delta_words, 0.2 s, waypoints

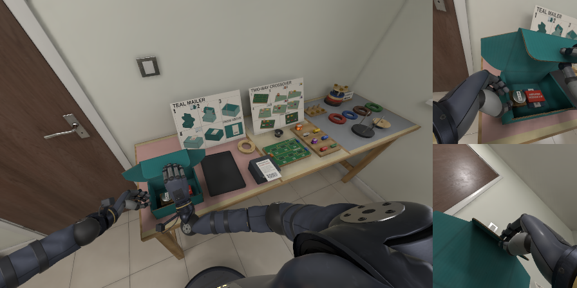R -190 524 364, -38 6 93, -11 -99 2, 0, tips 16 40 125, 21 54 125, 4 53 126, -13 51 121, -27 54 109. L -284 636 287, 69 67 28, 46 -11 -88, 21, tips 16 -30 123, 21 -66 125, 4 -66 125, -12 -67 122, -28 -69 109. Base. Camera 737, 0 72 69, 100 0 0

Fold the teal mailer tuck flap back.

R left 3 down 16 away 8 tipaway 1 tipleft 1t501514495i499494498m501496498r501497499l500500500 L down 3 away 1 tipaway 0 close 15t501490497i500505499m500503499l500500500 B500500500
